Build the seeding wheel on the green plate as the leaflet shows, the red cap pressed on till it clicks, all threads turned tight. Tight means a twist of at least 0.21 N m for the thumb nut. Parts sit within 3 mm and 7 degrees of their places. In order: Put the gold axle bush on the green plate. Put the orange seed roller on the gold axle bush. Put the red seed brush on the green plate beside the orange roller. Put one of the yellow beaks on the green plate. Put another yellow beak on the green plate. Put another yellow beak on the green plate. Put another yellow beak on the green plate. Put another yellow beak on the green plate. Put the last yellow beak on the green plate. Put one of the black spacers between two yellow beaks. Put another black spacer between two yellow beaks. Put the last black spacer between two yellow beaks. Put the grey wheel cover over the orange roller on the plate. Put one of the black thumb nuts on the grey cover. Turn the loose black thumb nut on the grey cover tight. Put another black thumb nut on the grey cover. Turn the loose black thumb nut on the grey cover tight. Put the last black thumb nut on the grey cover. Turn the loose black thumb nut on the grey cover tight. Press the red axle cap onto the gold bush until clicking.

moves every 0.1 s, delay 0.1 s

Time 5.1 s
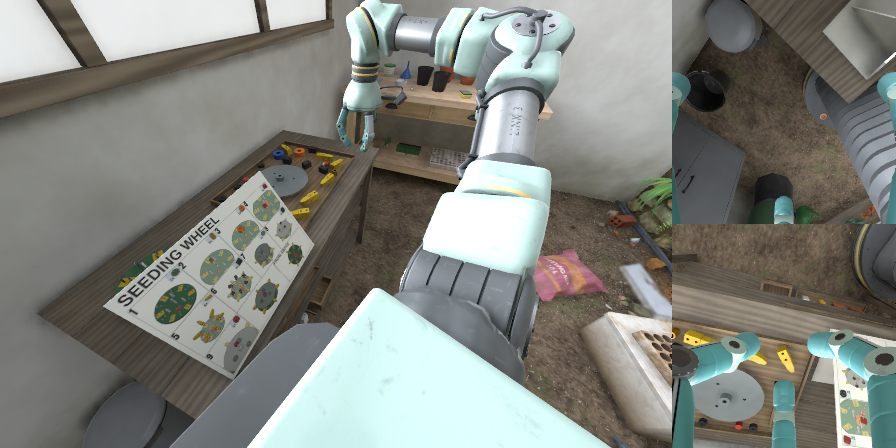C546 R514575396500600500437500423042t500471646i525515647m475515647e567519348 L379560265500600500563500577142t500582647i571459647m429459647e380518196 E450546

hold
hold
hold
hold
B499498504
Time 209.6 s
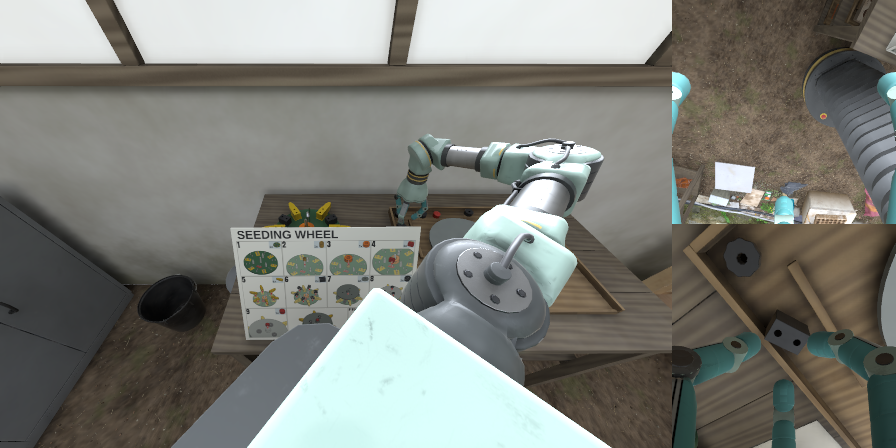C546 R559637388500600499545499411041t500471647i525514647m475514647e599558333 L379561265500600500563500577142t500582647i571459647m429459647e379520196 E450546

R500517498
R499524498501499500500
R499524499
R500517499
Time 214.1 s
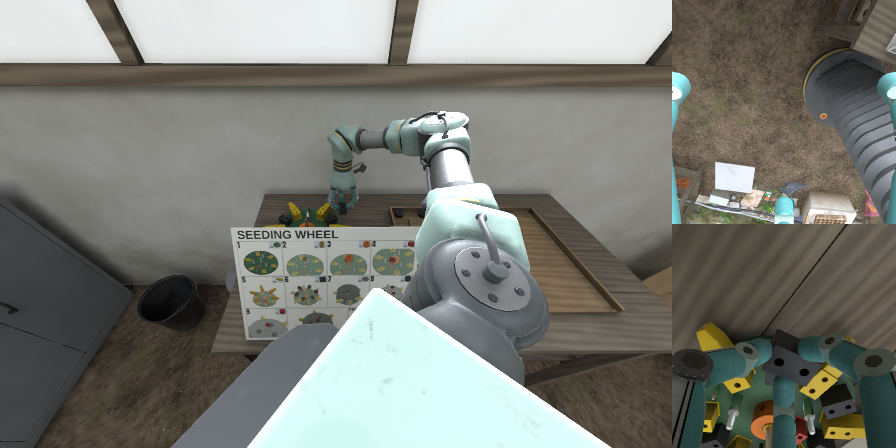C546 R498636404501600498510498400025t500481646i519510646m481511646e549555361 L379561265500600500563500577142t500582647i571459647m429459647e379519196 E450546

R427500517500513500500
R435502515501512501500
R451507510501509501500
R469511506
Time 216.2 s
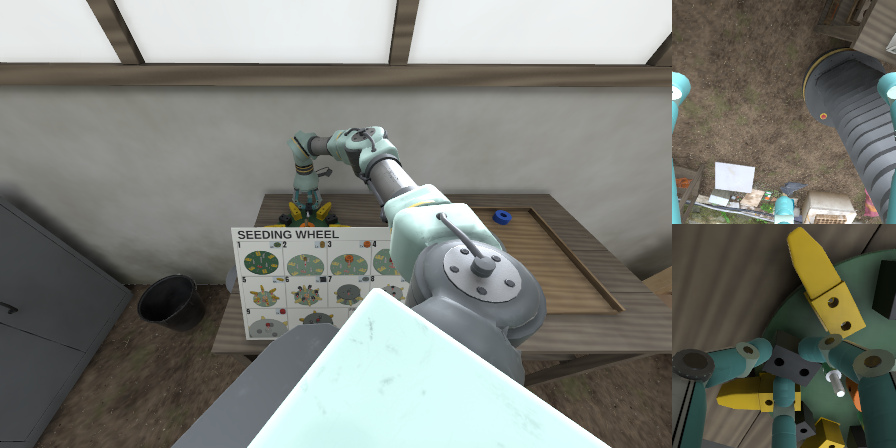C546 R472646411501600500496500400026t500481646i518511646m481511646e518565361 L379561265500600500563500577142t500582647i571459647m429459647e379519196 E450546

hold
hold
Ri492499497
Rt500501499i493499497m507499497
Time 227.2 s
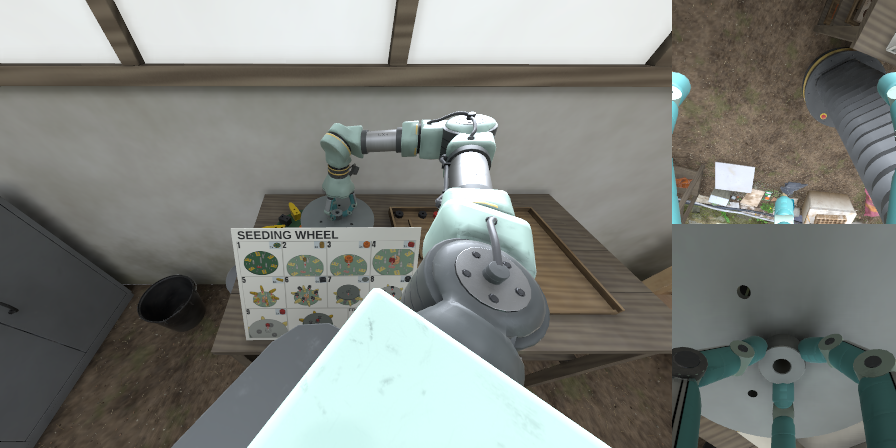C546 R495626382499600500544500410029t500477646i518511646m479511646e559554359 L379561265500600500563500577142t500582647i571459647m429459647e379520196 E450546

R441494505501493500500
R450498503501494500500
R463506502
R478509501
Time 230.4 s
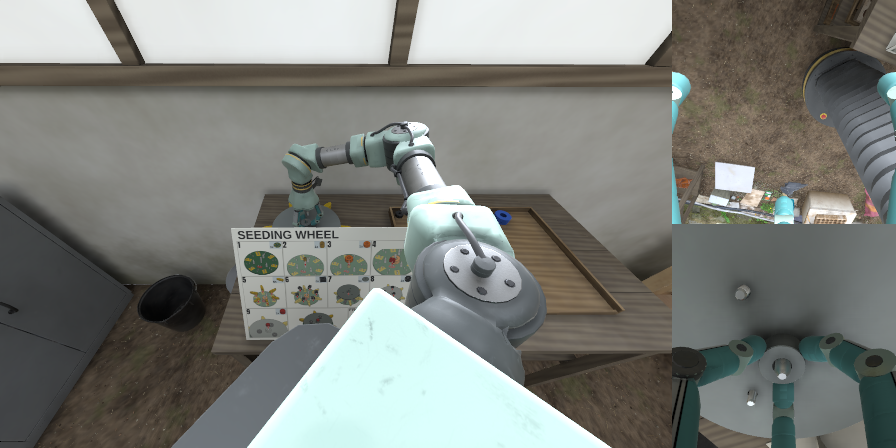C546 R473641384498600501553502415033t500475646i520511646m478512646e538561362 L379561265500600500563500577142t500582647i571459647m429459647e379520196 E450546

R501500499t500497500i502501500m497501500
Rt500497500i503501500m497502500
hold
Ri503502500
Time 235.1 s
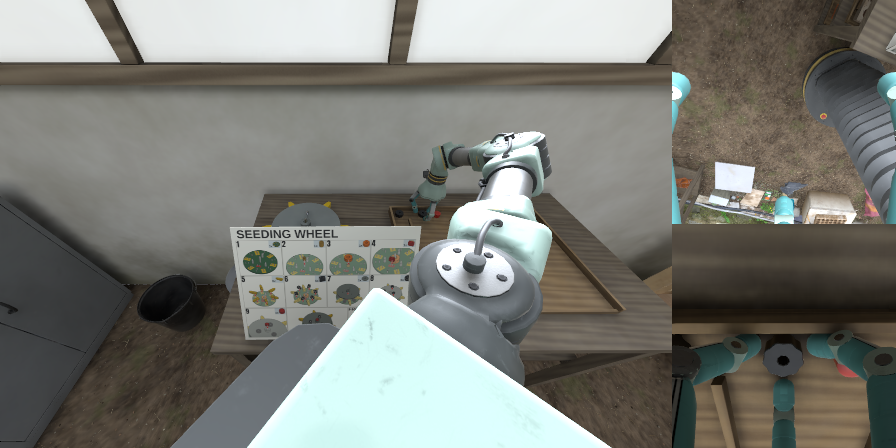C546 R583651407500600500587500451041t500471647i525514647m475514647e586559344 L379561265500600500563500577142t500582647i571459647m429459647e379519196 E450546

hold
hold
R499498498
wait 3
Rt500505500i496497500m504498500
Ri495497500m505497500
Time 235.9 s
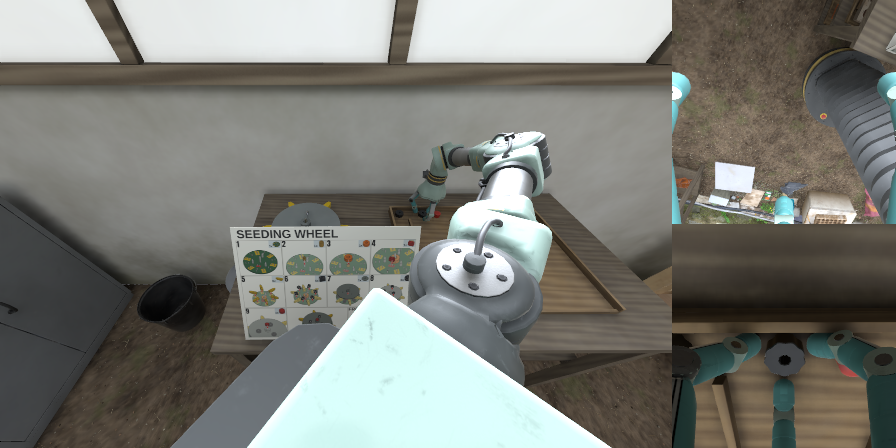C546 R583651407500600500587500451041t500472647i525514647m475514647e586559344 L379561265500600500563500577142t500582647i571459647m429459647e379519196 E450546

Rt500506500m505497500
Rt500505500i495497500m505497500
Rt500505500i495497500m505497500
Rt500501500i499499500m505497500
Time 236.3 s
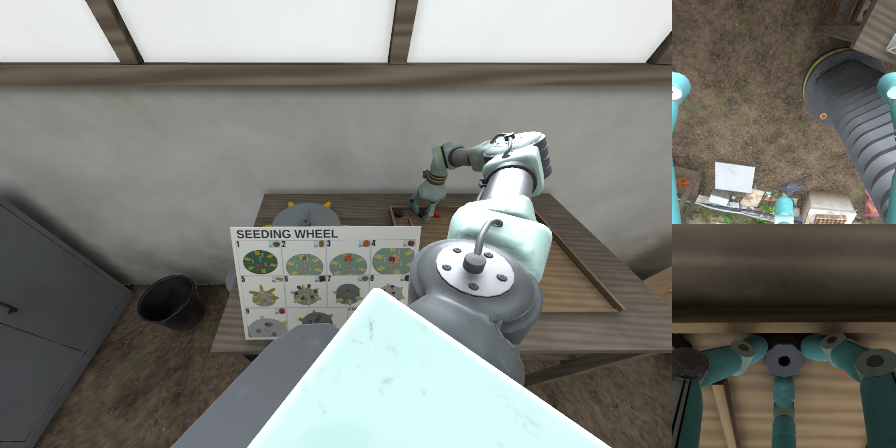C546 R583651407500600500587500451028t500478647i520512647m481511647e586559344 L379561265500600500563500577142t500582647i571459647m429459647e379519196 E450546

Rt500502499i497498499m502499499
Rt500506498i493496497m506497497
R500499499t500510496i488493494m510495494
Rt500508497i490494496m508495496
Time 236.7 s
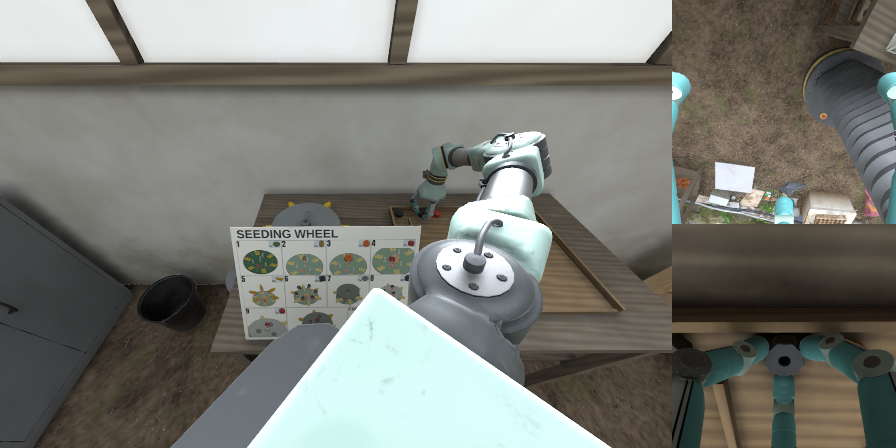C546 R583651407500600500587500451026t500479647i519511647m483510647e586559344 L379561265500600500563500577142t500582647i571459647m429459647e379519196 E450546

Ri491494496
hold
hold
R496484498499498501500
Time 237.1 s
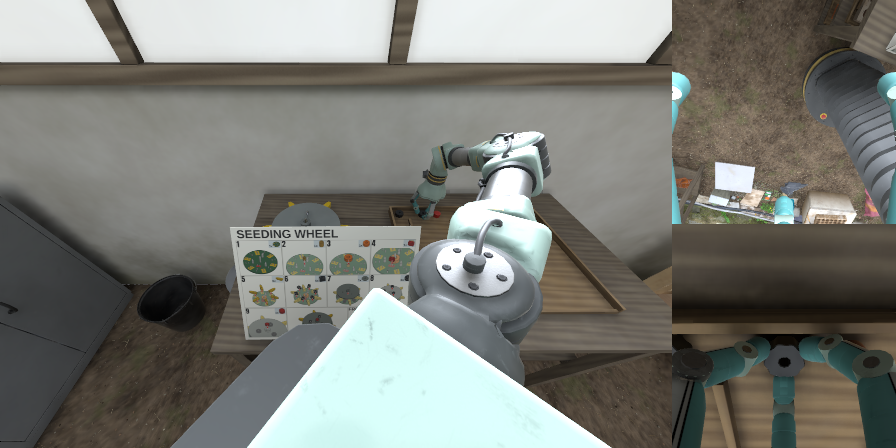C546 R583651407500600500587500451025t500479647i518511647m483510647e586559344 L379561265500600500563500577142t500582647i571459647m429459647e379519196 E450546

R489470497499494501500
R469462496500485500500
R449463495501475500500
R432470494501467500500
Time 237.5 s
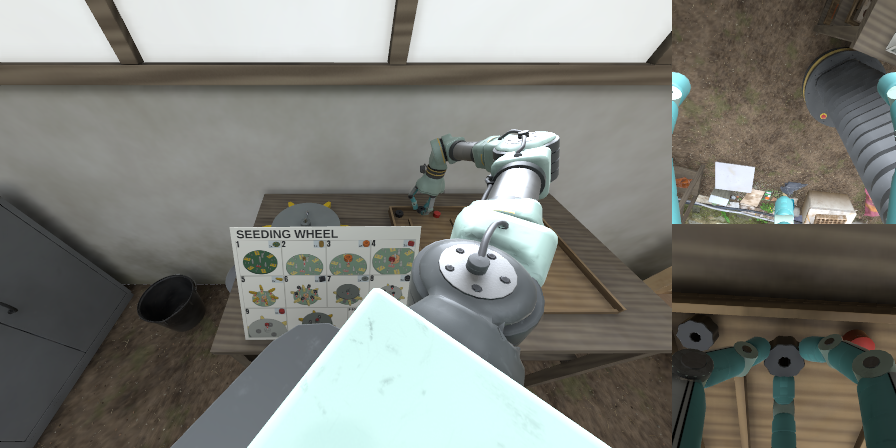C546 R575642406500600500593500463025t500479647i518511647m483510647e589557342 L379561265500600500563500577142t500582647i571459647m429459647e378519196 E450546

R424477494500462500500
R420483494500460500500
R418487494500459500500
R418488493500459500500
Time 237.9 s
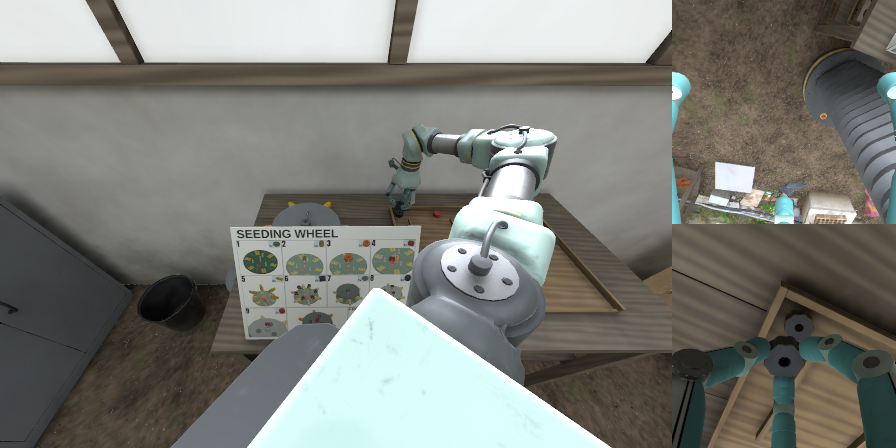C546 R551636405500600500600500505025t500479647i518511647m483510647e585557346 L379561265500600500563500577142t500582647i571459647m429459647e379519196 E450546

R418488492500459500500
R419488492500459500500
R419489492500460501500e453500526
R418489493500460501500e447498526
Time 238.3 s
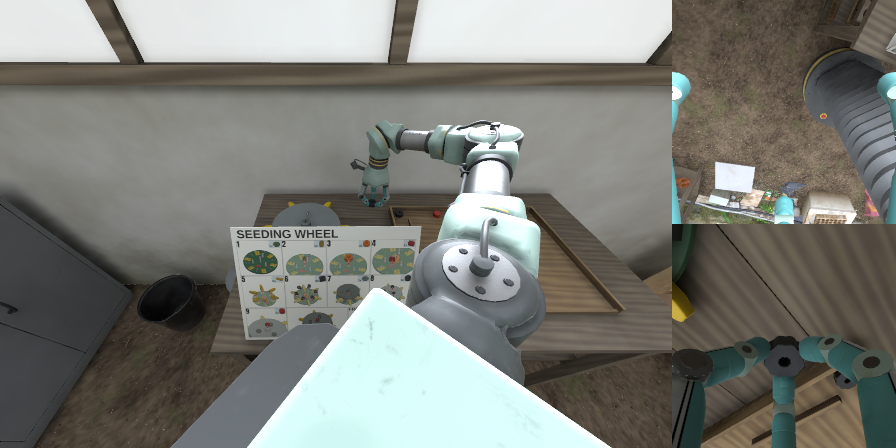C546 R525633403500600500588500548025t500479647i518511647m483510647e573557353 L379561265500600500563500577142t500582647i571459647m429459647e379519196 E450546

R418489493500460501500
R418488493500459500500
R419488493500459500500
R420488492500460500500i492493496m508496497
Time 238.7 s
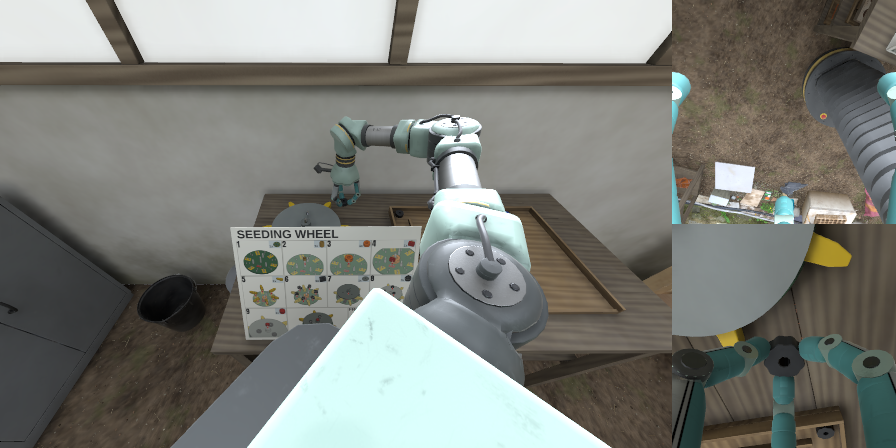C546 R499630401500600499558500581025t500479647i518511647m483510647e555556360 L379561265500600500563500577142t500582647i571459647m429459647e379519196 E450546

R424489493501462500500
R434490493501467500500
R447492494501473500500
R466494495500483501500
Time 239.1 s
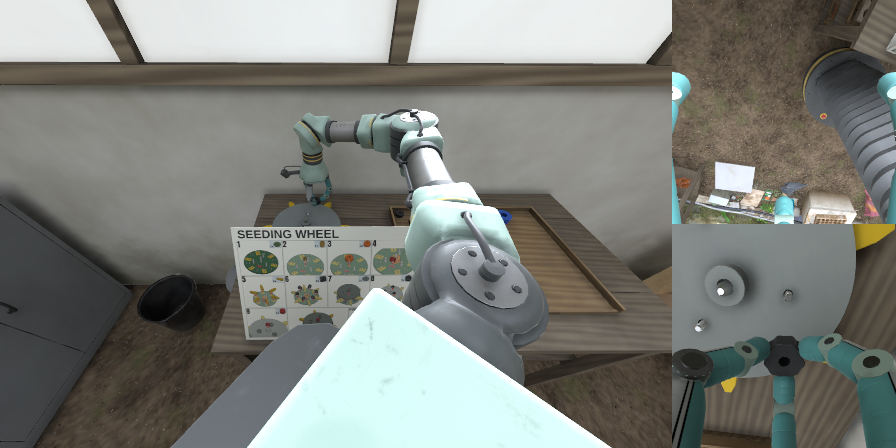C546 R477627399501600500524500597025t500479647i519511647m483510647e537555363 L379561265500600500563500577142t500582647i571459647m429459647e379519196 E450546

R483496497500491501500
hold
hold
hold
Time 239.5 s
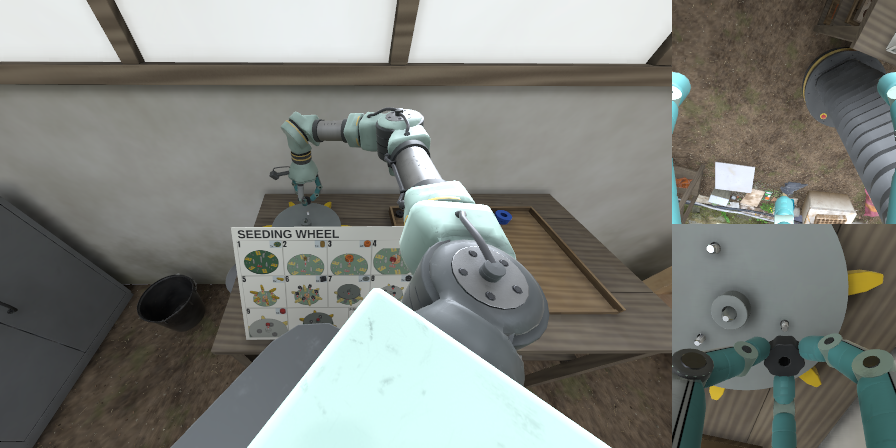C546 R473627398500600500516500599025t500479647i519511647m483510647e533555363 L379561265500600500563500577142t500582647i571459647m429459647e379519196 E450546

hold
R500509499500484500500
R500520499500468500500
R500528500500456500500
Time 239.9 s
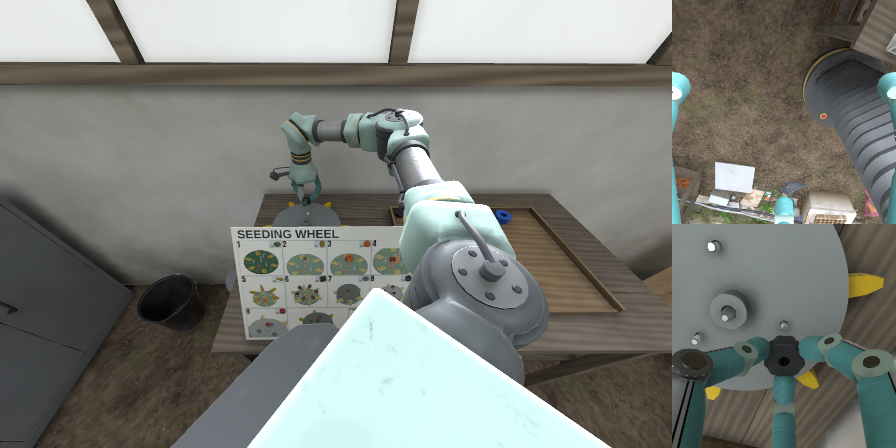C546 R473629399500600500503500600025t500479647i519511647m483510647e533556363 L379561265500600500563500577142t500582647i571459647m429459647e379519196 E450546

R500528500500456500500
R500520499500468500500
R501510499501482500500t500508497i490493495m508495496
hold
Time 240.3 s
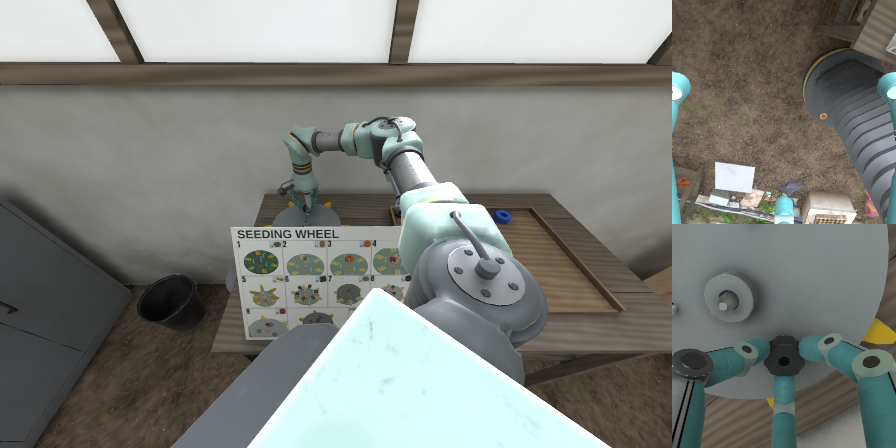C546 R472637399500600500465500594025t500479647i519511647m483510647e531559363 L379561265500600500563500577142t500582647i571459647m429459647e379519196 E450546

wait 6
R501498498
hold
hold
hold
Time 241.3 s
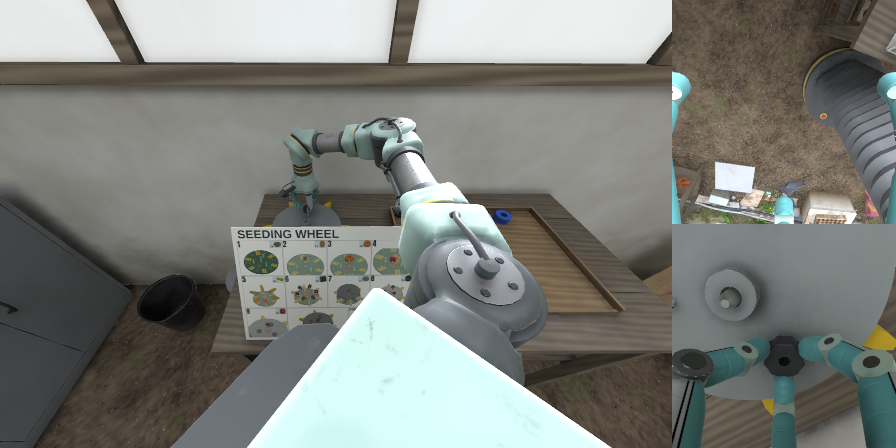C546 R473637399500600500463500593025t500479647i519511647m483510647e531559363 L379561265500600500563500577142t500582647i571459647m429459647e379519196 E450546

R500499499
R500500499
R500502498
R501504498
R501506498
R501507498
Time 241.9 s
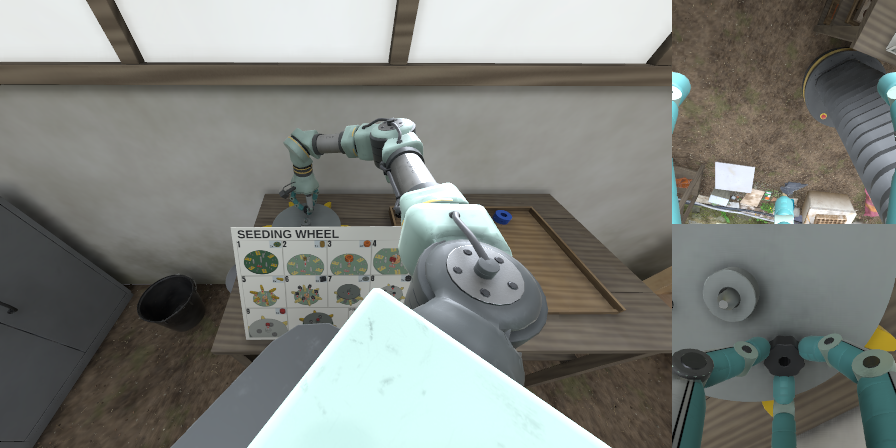C546 R473638399500600500463500593025t500479647i518511647m483510647e531560363 L379561265500600500563500577142t500582647i571459647m429459647e379519196 E450546

Rt500509496i489493495m509494496
R501506498t500510496m510493495
Ri489492495
Rm511493495
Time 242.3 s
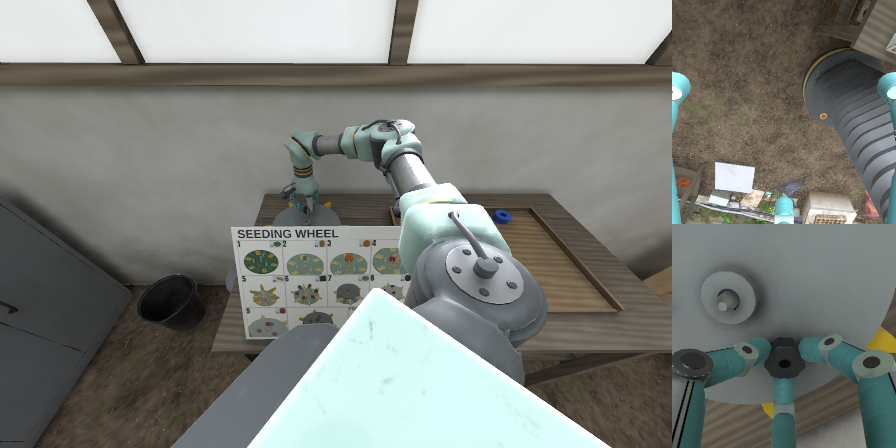C546 R472639399499600501463499593024t500480646i518511646m482510647e531560363 L379561265500600500563500577142t500582647i571459647m429459647e379519197 E450546

hold
hold
R501502498
R500500497
hold
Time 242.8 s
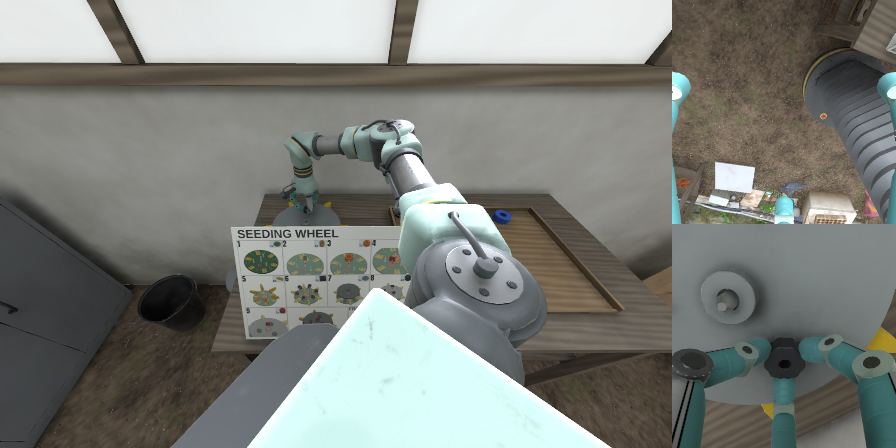C546 R472639399499600500463499593024t500480646i518511647m482510647e531560363 L379561265500600500563500577142t500582647i571459647m429459647e379519197 E450546

hold
R501502497
R501504497
R501505498
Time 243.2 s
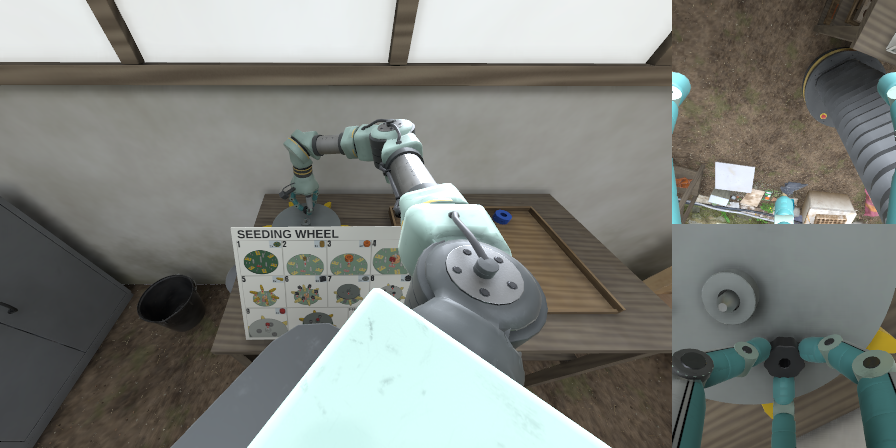C546 R473639399500600500463500593025t500480647i518511647m483510647e531560363 L379561265500600500563500577142t500582647i571459647m429459647e379519196 E450546

R500503498t500507497i492494496m507496497
hold
Rt500508497i491493496m509495496
Rt500509496i490492495m510494495
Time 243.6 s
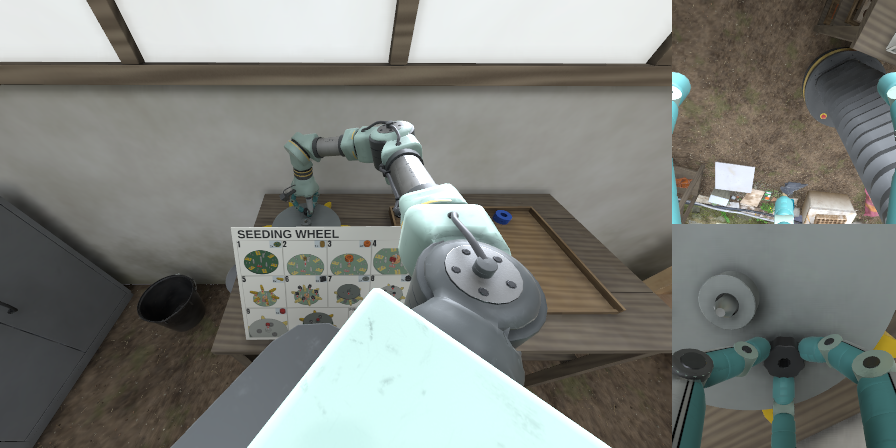C546 R473640399500600500463500593025t500480647i518511647m482510647e531561363 L379561265500600500563500577142t500582647i571459647m429459647e379519196 E450546

Ri489492494m511494495
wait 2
R501500498499524499500
R501501498499549499500
R501501497499570500500
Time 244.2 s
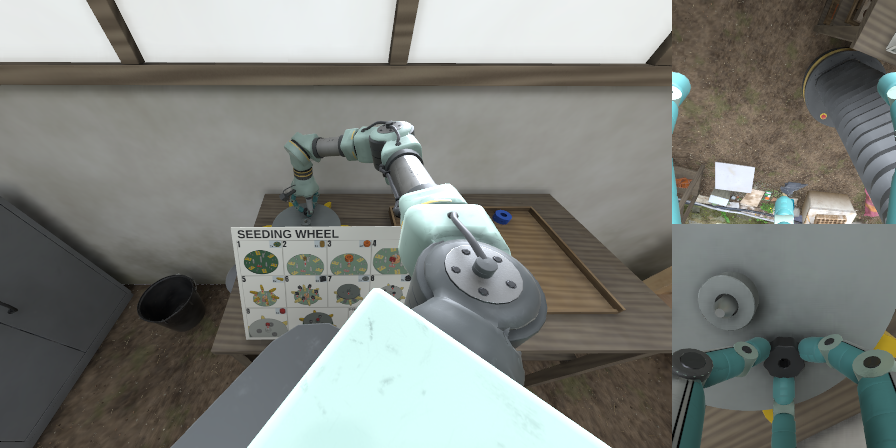C546 R473640399500600500473500596025t500480646i518511646m483510646e530561363 L379561265500600500563500577142t500582647i571459647m429459647e379519196 E450546

R501501497500578500500
R501501497500581500500
R500501497500582500500
R500501497500583500500
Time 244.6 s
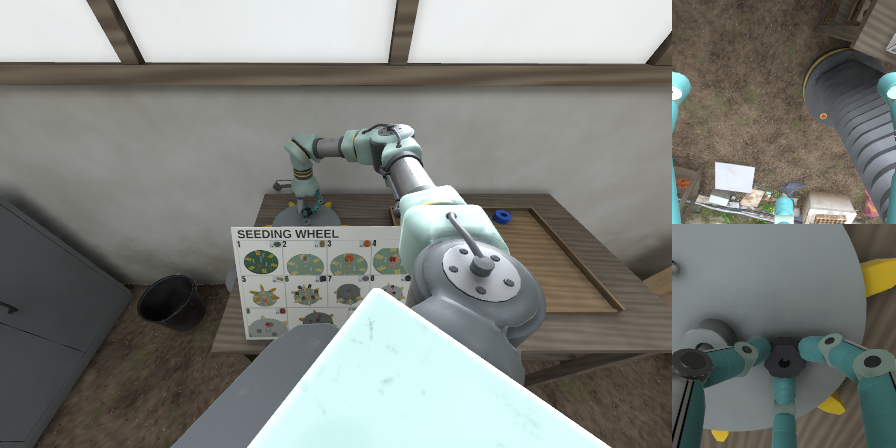C546 R472640398500600500553501585025t500480646i519511646m483510646e531563363 L379561265500600500563500577142t500582647i571459647m429459647e379519196 E450546

R500500497500583500500
R500500497500583500500
R499500497500582500500
R499500497500582500500i488493495m509492495
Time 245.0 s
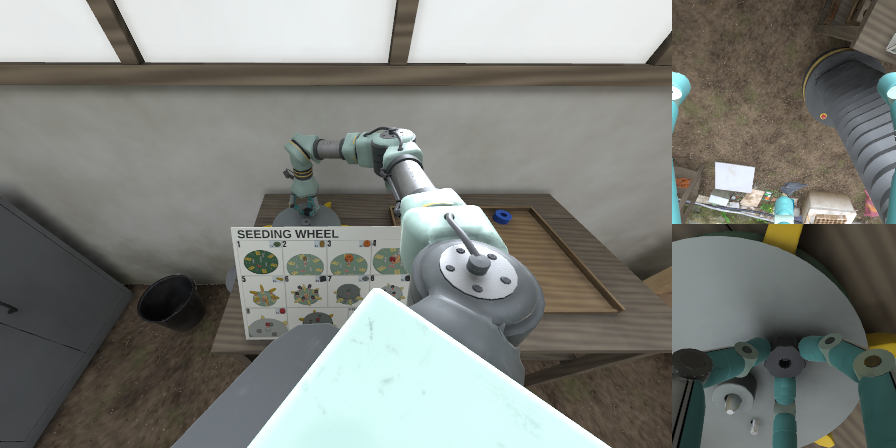C546 R472640398499600500599501512025t500480646i519510646m484511646e532565362 L379561265500600500563500577142t500582647i571459647m429459647e379519196 E450546

R499500497500582500500
R499500498499583500500
R499500498499583500500
R499500498500583500500
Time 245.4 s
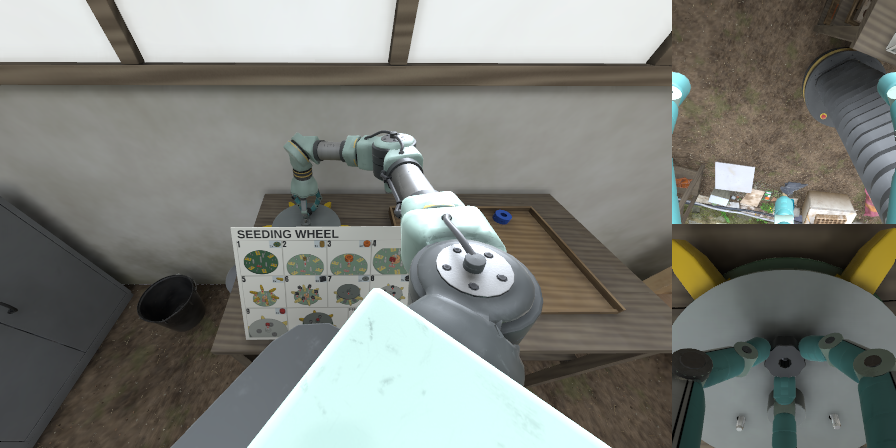C546 R472640398499600500572501430025t500480646i519510646m483510646e532568362 L379561265500600500563500577142t500582647i571459647m429459647e379519196 E450546

R499500498500582500500
R499500498500582500500
R499500498500582500500
R500500498500583500500
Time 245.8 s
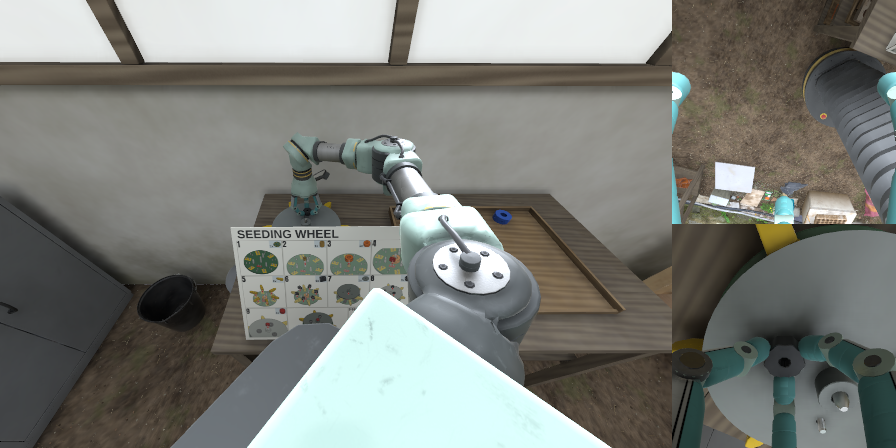C546 R472640398500600501491501400025t500479646i519510646m483510646e532570361 L379561265500600500563500577142t500582647i571459647m429459647e379519196 E450546

R500500498500583500500
R500500498500583500500
R500500498500582500500
R500500498500582500500
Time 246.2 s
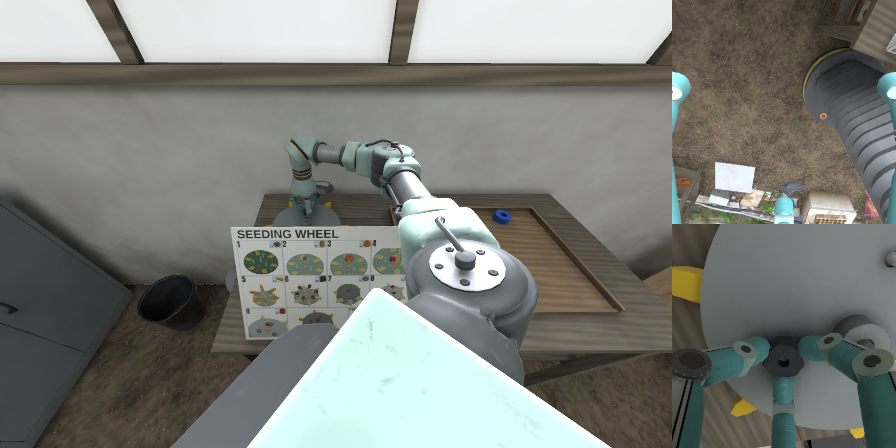C546 R472640399500600501417500445025t500479646i519510646m483509646e532573361 L379561265500600500563500577142t500582647i571459647m429459647e379519196 E450546

R500500498500582500500t500508497i491496496m507495497
R500500498500582500500t500503499i497499499m503498499
R501500498500579500500t500499500i501500500m500501500
R500500498500558500500t500498500i502501500m499501500
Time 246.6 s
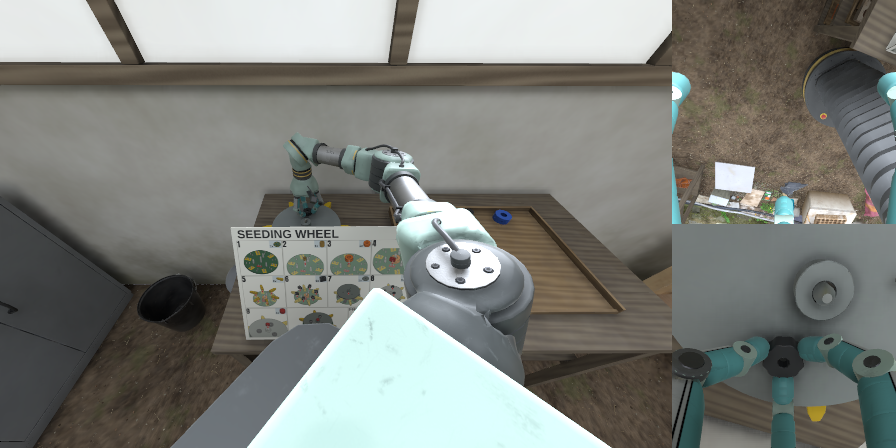C546 R472640399500600500405500530026t500478647i519510646m482509646e531576360 L379561265500600500563500577142t500582647i571459647m429459647e379519196 E450546

R500500497500534500500t500497500i503501500m497502500
hold
hold
hold
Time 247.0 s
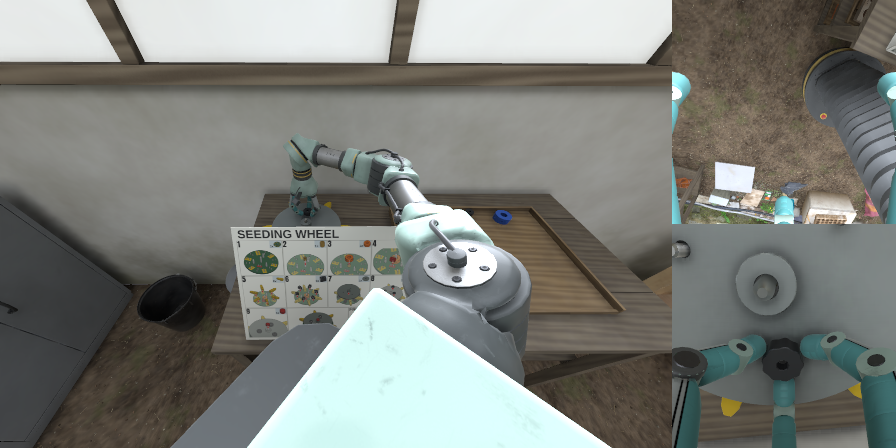C546 R472641398501600500423501564032t500475647i521511646m479512647e532578360 L379561265500600500563500577142t500582647i571459647m429459647e379519196 E450546

hold
R501497499500476500500
R501496498500451500500
R500494498500431500500
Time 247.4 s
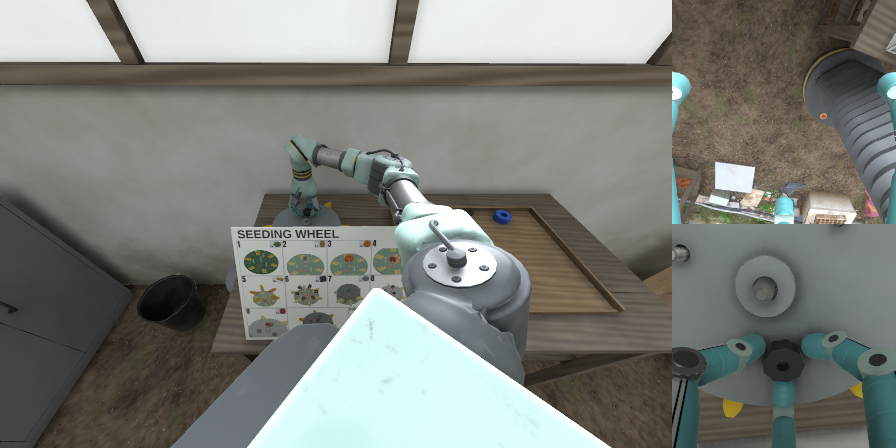C546 R472641398501600500417501556033t500475647i522511646m479512647e532577360 L379561265500600500563500577142t500582647i571459647m429459647e379519196 E450546

R500494498500423500500i500501500m499500500
R500495499500420500500m499501500
R501496498500419500500
R501497498500419500500
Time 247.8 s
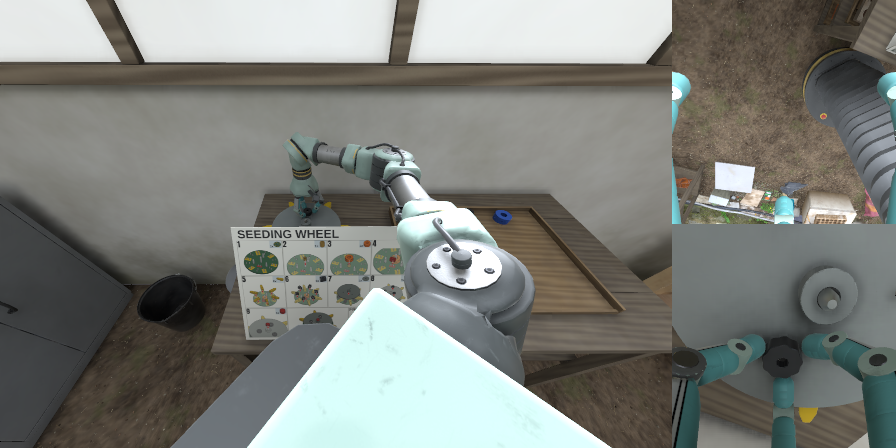C546 R472640398500600500403501477034t500475647i522512646m478512647e532573361 L379561265500600500563500577142t500582647i571459647m429459647e379519196 E450546

R500497498500419500500
R500498499500419500500
R500497499500419500500
R501498499500419500500
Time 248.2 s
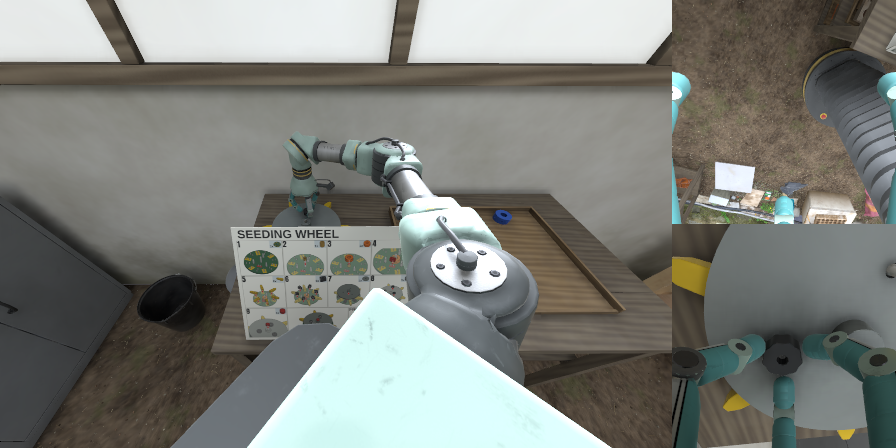C546 R472640398500600500456500410034t500475647i522512646m478513647e532570361 L379561265500600500563500577142t500582647i571459647m429459647e379519196 E450546

R501497499500419500500
R501498498500419500500
R500497498500419500500
R500498498500419500500
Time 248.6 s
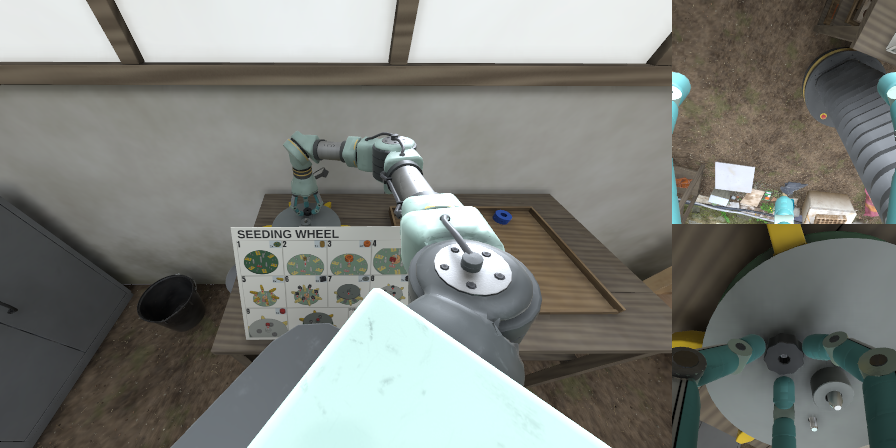C546 R472639398500600500542500409034t500475647i522512646m478513647e532567362 L379561265500600500563500577142t500582647i571459647m429459647e379519196 E450546

R500497499500419500500
R501498499500419500500
R500497499500419500500
R501498498500419500500
